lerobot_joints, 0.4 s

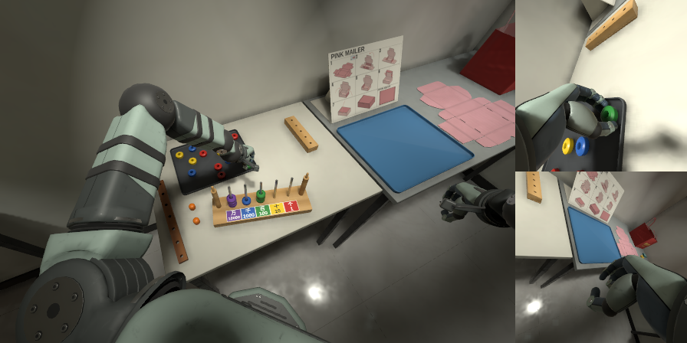R joints 154 51 22 124 46 11 -24, 478 -310 237, 0 1 -100, 99 -14 0, 9, tips 15 24 91, 15 55 91, 5 37 62, -9 34 55. L joints 105 24 22 87 13 17 -25, 590 243 25, 0 0 -100, -100 -1 0, 28, tips 12 -19 105, 20 -59 105, 5 -59 105, -8 -34 55. Torso joints 730. Base. Head 21 54. Camera 123 25 693, 54 20 -81, 35 -94 0
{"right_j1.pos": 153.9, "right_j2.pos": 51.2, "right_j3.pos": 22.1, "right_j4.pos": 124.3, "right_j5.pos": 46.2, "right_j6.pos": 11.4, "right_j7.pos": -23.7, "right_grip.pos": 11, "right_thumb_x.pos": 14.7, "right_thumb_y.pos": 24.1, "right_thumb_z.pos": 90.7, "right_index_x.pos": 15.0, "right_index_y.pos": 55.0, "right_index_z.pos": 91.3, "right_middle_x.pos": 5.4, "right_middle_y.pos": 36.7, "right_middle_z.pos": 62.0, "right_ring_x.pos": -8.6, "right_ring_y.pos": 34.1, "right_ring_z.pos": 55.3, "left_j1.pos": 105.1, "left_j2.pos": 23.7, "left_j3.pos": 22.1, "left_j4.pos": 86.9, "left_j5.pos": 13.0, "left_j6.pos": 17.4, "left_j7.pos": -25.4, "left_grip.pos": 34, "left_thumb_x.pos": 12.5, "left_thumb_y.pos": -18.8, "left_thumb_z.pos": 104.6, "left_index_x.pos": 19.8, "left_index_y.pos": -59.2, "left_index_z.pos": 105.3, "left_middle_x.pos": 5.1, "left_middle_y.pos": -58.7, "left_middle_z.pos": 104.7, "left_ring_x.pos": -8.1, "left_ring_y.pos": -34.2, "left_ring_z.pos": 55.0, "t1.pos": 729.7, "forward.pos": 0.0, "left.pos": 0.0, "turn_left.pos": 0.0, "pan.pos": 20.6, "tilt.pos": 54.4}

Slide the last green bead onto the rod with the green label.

{"right_j1.pos": 153.9, "right_j2.pos": 51.3, "right_j3.pos": 22.1, "right_j4.pos": 124.3, "right_j5.pos": 46.2, "right_j6.pos": 11.4, "right_j7.pos": -23.7, "right_grip.pos": 11, "right_thumb_x.pos": 14.3, "right_thumb_y.pos": 23.9, "right_thumb_z.pos": 90.7, "right_index_x.pos": 15.0, "right_index_y.pos": 55.1, "right_index_z.pos": 91.3, "right_middle_x.pos": 5.4, "right_middle_y.pos": 37.0, "right_middle_z.pos": 61.2, "right_ring_x.pos": -8.6, "right_ring_y.pos": 34.1, "right_ring_z.pos": 55.4, "left_j1.pos": 117.4, "left_j2.pos": 25.6, "left_j3.pos": 24.7, "left_j4.pos": 103.1, "left_j5.pos": 22.2, "left_j6.pos": 21.3, "left_j7.pos": -20.3, "left_grip.pos": 14, "left_thumb_x.pos": 13.0, "left_thumb_y.pos": -25.4, "left_thumb_z.pos": 103.3, "left_index_x.pos": 19.7, "left_index_y.pos": -57.4, "left_index_z.pos": 104.9, "left_middle_x.pos": 5.1, "left_middle_y.pos": -55.7, "left_middle_z.pos": 104.1, "left_ring_x.pos": -8.1, "left_ring_y.pos": -34.2, "left_ring_z.pos": 52.1, "t1.pos": 730.1, "forward.pos": 0.0, "left.pos": 0.2, "turn_left.pos": 0.0, "pan.pos": 20.4, "tilt.pos": 54.3}
